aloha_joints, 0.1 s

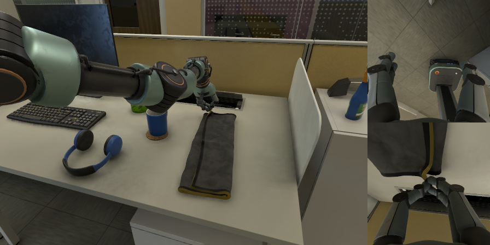R joints 28 58 39 41 -61 -88, 451 -825 801, 23 -38 -90, 67 73 -13, 0, tips 0 -6 146, 12 6 148, -12 5 147. L joints 25 0 81 0 -106 90, 544 237 738, 0 0 -100, 0 -100 0, 126, tips 0 75 145, 12 -74 147, -12 -74 147. Torso joints 643. Camera -318 -329 1272, 77 -37 -52, -45 -89 -3
[0.432, 0.000, 1.421, -0.002, -1.853, 1.570, 1.00, 0.000, 0.075, 0.145, 0.012, -0.074, 0.147, -0.012, -0.074, 0.147, 0.484, 1.014, 0.674, 0.708, -1.057, -1.539, 0.00, 0.000, -0.006, 0.146, 0.012, 0.006, 0.148, -0.012, 0.005, 0.147, 0.643]

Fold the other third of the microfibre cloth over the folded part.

[0.432, 0.000, 1.421, -0.002, -1.853, 1.570, 1.00, 0.000, 0.075, 0.145, 0.012, -0.074, 0.147, -0.012, -0.074, 0.147, 0.478, 1.008, 0.679, 0.701, -1.044, -1.791, 0.00, 0.000, 0.017, 0.133, 0.012, -0.014, 0.138, -0.012, -0.012, 0.138, 0.643]
